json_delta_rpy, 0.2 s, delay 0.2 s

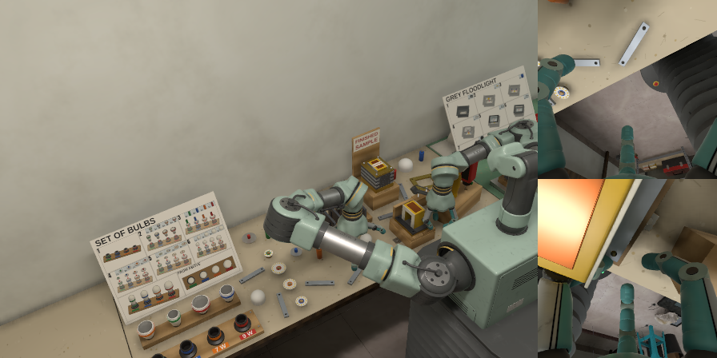R 396 -148 69, 0 0 -100, 0 -100 0, 39, tips 0 -27 147, 24 13 146, -24 14 146. L 389 200 149, 0 0 -100, 0 -100 0, 142, tips 0 112 126, 61 -35 147, -62 -36 147. Base. Camera -520 794 1344, 72 -28 -63, -44 -89 -12

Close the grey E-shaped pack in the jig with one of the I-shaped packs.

{"right": {"position": {"x": -3.1, "y": 0.2, "z": 0.1}, "thumb": {"thumb_x": 0.0, "thumb_y": 1.1, "thumb_z": -0.7}}}
